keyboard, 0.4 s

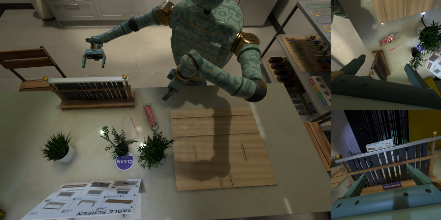R -443 810 761, 5 7 -100, -100 -1 -5, 110. L 35 637 464, -34 93 14, -38 -1 -92, 110. Base. Camera 1013, 2 88 48, 100 -2 0

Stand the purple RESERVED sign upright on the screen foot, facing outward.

R> r18 w15 k7
